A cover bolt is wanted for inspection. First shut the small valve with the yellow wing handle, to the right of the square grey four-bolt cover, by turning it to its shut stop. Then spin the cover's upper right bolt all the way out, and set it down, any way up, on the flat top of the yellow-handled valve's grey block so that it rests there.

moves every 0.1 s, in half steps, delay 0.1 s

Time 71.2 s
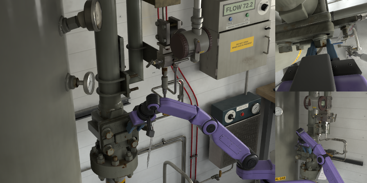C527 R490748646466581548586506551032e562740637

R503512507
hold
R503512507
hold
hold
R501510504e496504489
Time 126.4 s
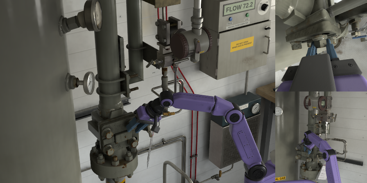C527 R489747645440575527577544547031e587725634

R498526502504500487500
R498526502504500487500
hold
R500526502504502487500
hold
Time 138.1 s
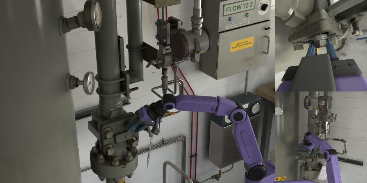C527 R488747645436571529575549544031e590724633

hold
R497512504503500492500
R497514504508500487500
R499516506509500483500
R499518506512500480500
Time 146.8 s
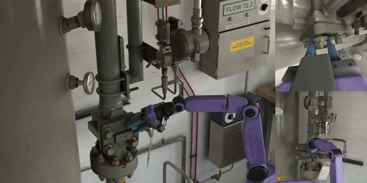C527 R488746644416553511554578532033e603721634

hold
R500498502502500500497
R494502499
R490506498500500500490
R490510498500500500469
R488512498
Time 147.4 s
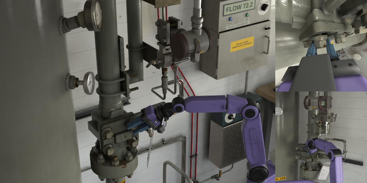C527 R487746644416553512554578532031e602721634

R490514498503498494500
R490516498506498489500
R490518500509500485500
R492518501509500485500
R492518501509500485500
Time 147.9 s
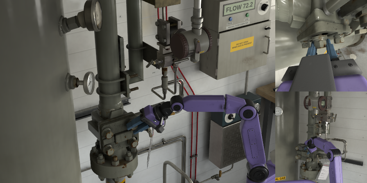C527 R488746644420559514559572535031e600721634

R492520501509500485500
R492520501508500487500
R492522501508500487500
R492522501508500487500
R492524501509500485500
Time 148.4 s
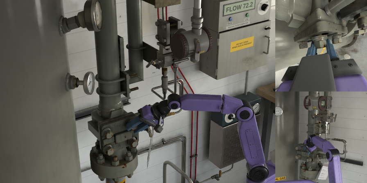C527 R488747644426564518565565539031e597722634

R492526501507500485500
R492526501507500485500
R492526501507500485500
R492526501506500487500
R492526501506500487500
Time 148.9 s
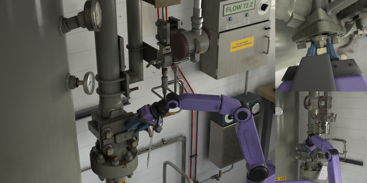C527 R488747644429567520568561541031e595723634

R494526501507500485500
R494526501507500485500
R494526501507500485500
R494526501507500485500
R494526501507500485500
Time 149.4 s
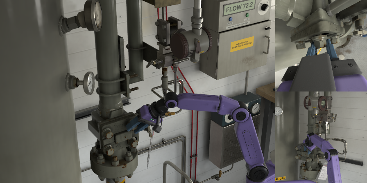C527 R488747644431569521570557542031e593723634

R494526501507500485500
R494526501507500485500
R496526501507500483500
R496526501509500483500
R496526501507500483500
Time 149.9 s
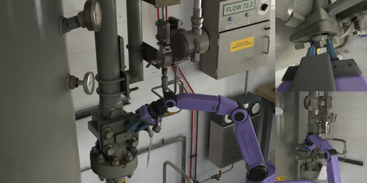C527 R488747644433571523572554543031e592724633

R496526501507500483500
R496526501507500483500
R496526501507500483500
R496526501507500485500
R496526501507500485500
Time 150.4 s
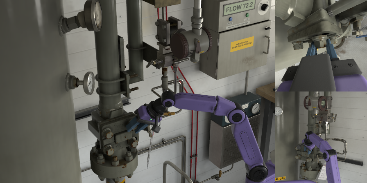C527 R488747644437573525575549545031e589724633

R498526502507500485500
R498526502507500485500
R498526502507500485500
R498524502507500485500
R497522504507500485500
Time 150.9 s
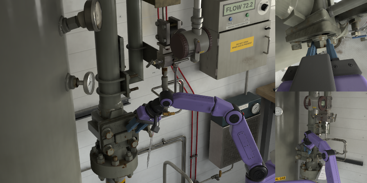C527 R489747645441576527578543546031e586726633

R499520504507500483500
R499516504509500481500
R501512504510500479500
R501510506512500478500
R501510506512502478500
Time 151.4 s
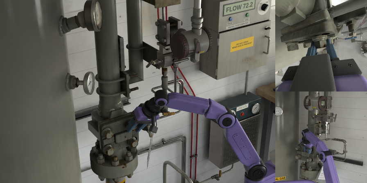C527 R489747645452581534582528549031e577730632

R501512506516502480500
R501512506517502485500
R501512508516502489500
R501512508514502490500
R501512506511502494500
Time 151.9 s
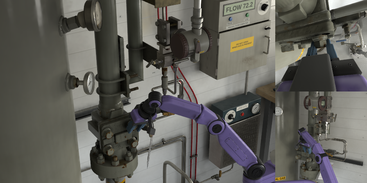C527 R490748645461582542585514551031e570735631

hold
hold
R499504504
R499500504505502497512
R498498502
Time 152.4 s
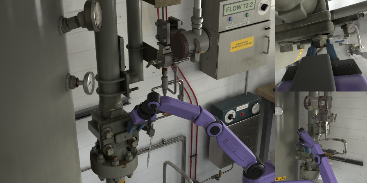C527 R490748645463582544585511551031e568736630

hold
hold
R500500502
hold
R500500500500500502500
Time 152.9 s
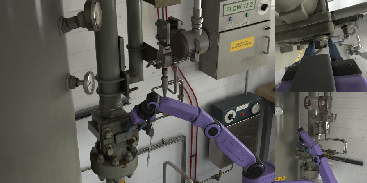C527 R490747646464582545586510551043e566738630

R498496498485498514500
R497494495473498528500
R497494495469498537500
R497496495472498542500
R496496497474500542500
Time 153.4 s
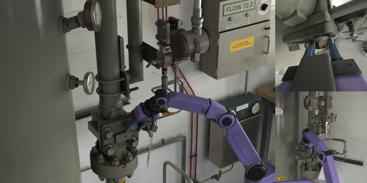C527 R489746645442577527578543546043e585726633

R495498495474500542500
R494498497474498542500
R496496497476498542500
R496494497476500542500
R496494497474500540500
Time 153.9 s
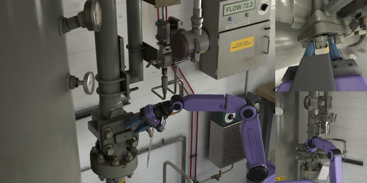C527 R488745644415552511552579532043e603720634

R496496499479500535500
R496496499485500528500
R498498500491500517500
hold
hold
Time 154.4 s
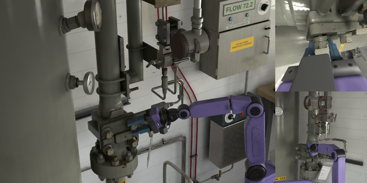C527 R487745644406533506534592521043e608720636

R498500498498500502500
hold
R498500498500500502487
hold
hold
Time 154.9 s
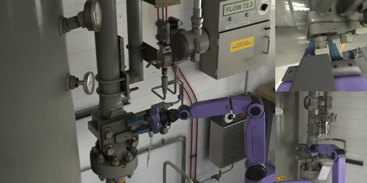C527 R487745644405532506533592520043e608720636

hold
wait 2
R496500501500500500497
R490502498
R487506496500500500490
R485510495500500502490
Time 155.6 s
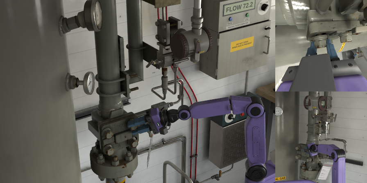C527 R487745643406533506533592520031e608720635

R483510495500498502490
R483512495500498500490
R483512495500498498490
R481514494503498496500
R481516494503498494500
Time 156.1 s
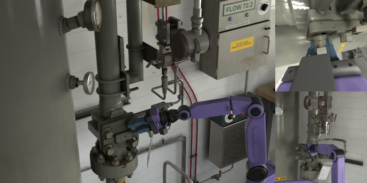C527 R487745643406533506534592520031e608720635

R481518494503498492500
R481518494506498491500
R481520494506498491500
R481520494504498491500
R481520494504498489500
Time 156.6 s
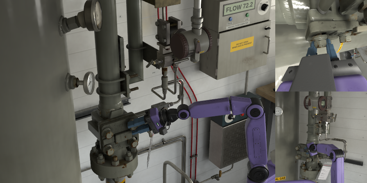C527 R487745643407536507537590523031e607720634

R481520492506498489500
R481522492504498489500
R481522492504496487500
R481522494506496487500
R483522495506498487500
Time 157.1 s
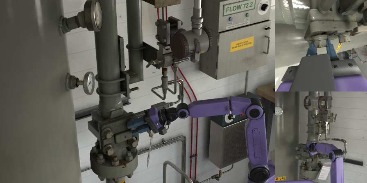C527 R487745643408539509540588524031e606720633

R483522493504498487500
R483522493504496487500
R483522495504496487500
R483522495507498485500
hold
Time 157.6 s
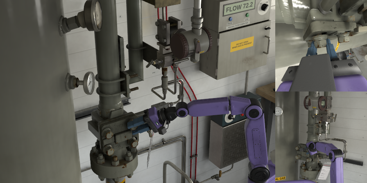C527 R487745643410542509543586526031e606720633

R483522495504496487500
R483522495507496485500
R485522495507498485500
R485522495507498485500
R485524495507496485500
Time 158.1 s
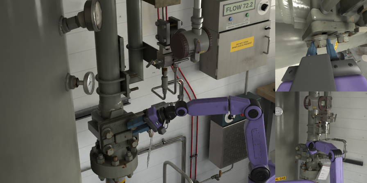C527 R487746644411545511546584528031e605720633

R485524495507496483500
R485524495507498483500
R485524495507498483500
Re472504509
R487524496507498483500
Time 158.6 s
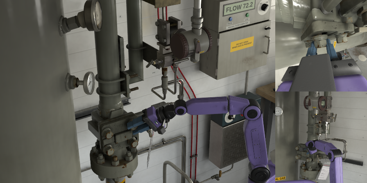C527 R487746644413548512550582530031e604721633

hold
R487524496507498483500
R487524496507498483500
hold
R489522496505498485500
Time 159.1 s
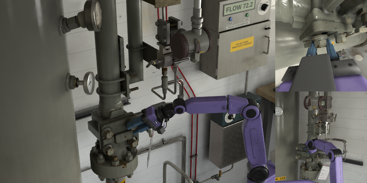C527 R488746644415552513553579532031e603721634

R489522496507498483500
R490520498508498481500
R492518499508498481500
R494516501508498481500
R494512501507498483500
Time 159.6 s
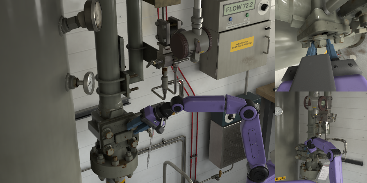C527 R488746644421559516560571536031e600721634

R494510501504498487500
R494510501
hold
hold
R494512501503500492500
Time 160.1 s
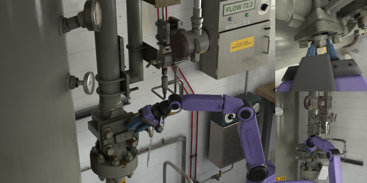C527 R488746644424563517564566539031e598722634

R494514501506500487500
R496516501509500483500
R496518501510500479500
R496518501509500481500
R496520501507500485500
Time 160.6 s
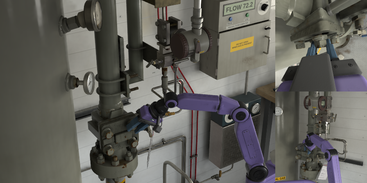C527 R488747644433571522572554543031e592723634

R496520501504500487500
R496520501504500489500
R496522501504500489500
R496522501504500489500
R496524501506500487500
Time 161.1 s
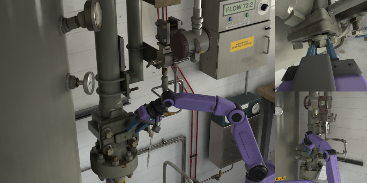C527 R489747644438574525575548545031e589725633

R496524501507500485500
R498526502507500485500
R498526502506500487500
R498526502506500487500
R498526502504500487500
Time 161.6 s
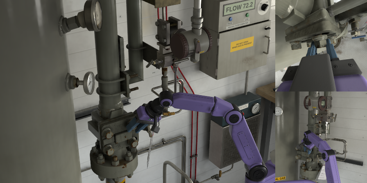C527 R489747644441576527577543546031e586725633

R498526502504500487500
R498526502507500485500
R498526502507500485500
R498526502507500485500
R500526502507500485500
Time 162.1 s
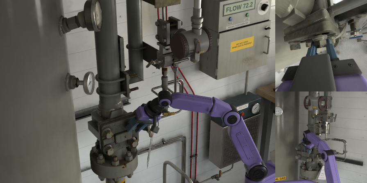C527 R489747644444577529579539547031e584726633

R500526502505500485500
R500526502507500483500
R500526502507500483500
R500526502507500483500
R500526502507500483500
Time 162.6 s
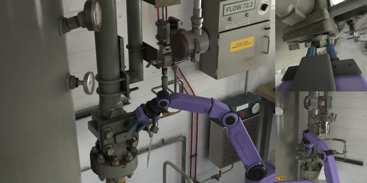C527 R489747645446578531580536548031e583727633

R502526502505500483500
R502526502505500483500
R502526502508500481500
hold
R502526502505500483500
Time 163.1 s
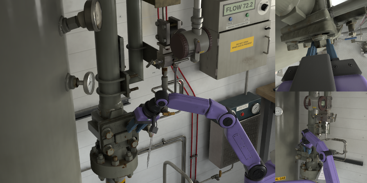C527 R489747645449580533581532549031e580728632

R502526502505500483500
R501526504507500483500
R501526504507502483500
R501524504507502483500
R501522504509502485500
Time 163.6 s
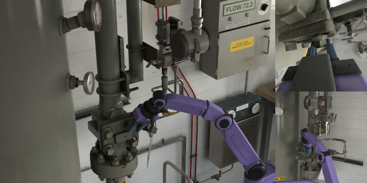C527 R490747645454581536583525550031e576731632

R503520505511502486500
R503518505513502486500
R501514506515504484500
R501510506515504486500
hold
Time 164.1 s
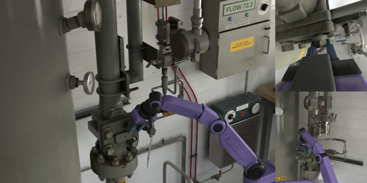C527 R490748645461582542585514551031e571734631

R499510504507502495500
hold
hold
R500504502
R500500502500502500512
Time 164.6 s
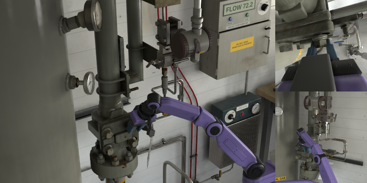C527 R490748645464582545585510551031e567737630

hold
hold
R498498500
R498496500499500504500
R496496499487498516500
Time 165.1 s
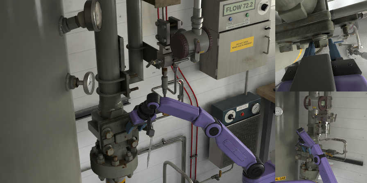C527 R490747645464582545586510551043e566737630

R496494497473498528500
R497494495471498535500
R496496497476500540500
R497498495478502541500
R496498497478502541500
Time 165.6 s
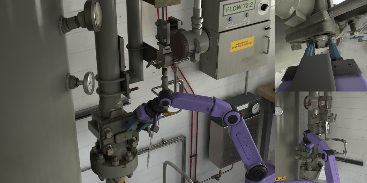C527 R489746645439575528577545545043e585726633

R496496497478500541500
R496496497478500541500
R494496497478502541500
R496494499478502541500
R496496497481502535500
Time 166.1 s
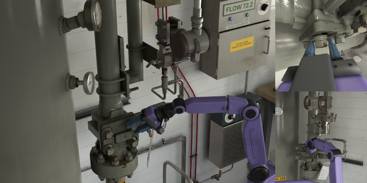C527 R488745644415550516552580531043e603721633

R496498499487502526500
R496498499494500513500
hold
hold
R500500498
hold
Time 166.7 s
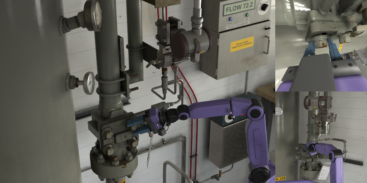C527 R487745644408537513539589523043e607720632

R500500500500500500487
hold
hold
hold
hold
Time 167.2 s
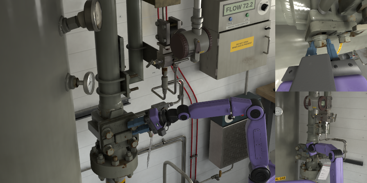C527 R487745644408537512539589523032e607720632

R494502501
R488504498500500502490
R488508498500500502490
R486512497500500500490
R486514497503498494500
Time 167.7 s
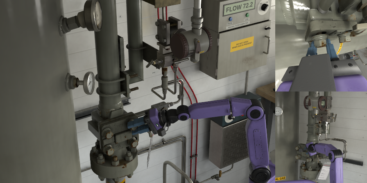C527 R487745643408537513539589523031e607720632

R488514498506498489500
R488516498509498485500
R488516498509500485500
R488518500509500485500
R488518500509498485500
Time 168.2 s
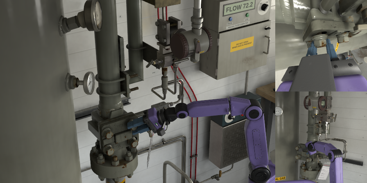C527 R487745644411544515546584527031e605720632

R488520500508498487500
R488520498508498487500
R488522498508500487500
R488522498508500487500
R488524498509498485500
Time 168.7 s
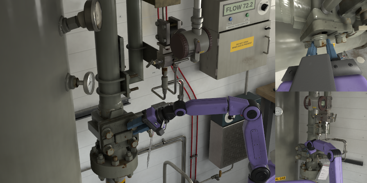C527 R488746644415550517553579531031e603721632

R488524498509498485500
hold
R488524498506498487500
R488524498506498487500
R488524498507498485500
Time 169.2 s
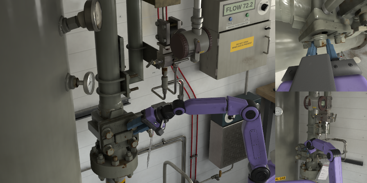C527 R488746644417553519556576533031e602721632

R488524498509498485500
R488524498509498485500
R488526498
R488526498507498485500
R490526498509498485500
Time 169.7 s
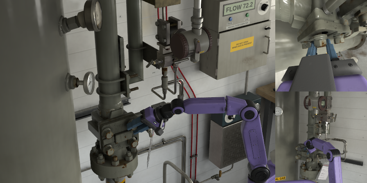C527 R488746644419556520559573535031e601721632

R490526498509500483500
hold
R490526498507498483500
R490526498509498483500
R490526498509498483500
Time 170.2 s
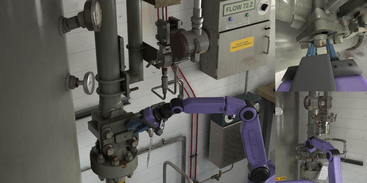C527 R488746644421558521561570537031e599722632

R490526498509498483500
R492526499507498483500
R492526499507500483500
R492526499507500485500
R492526501507500485500
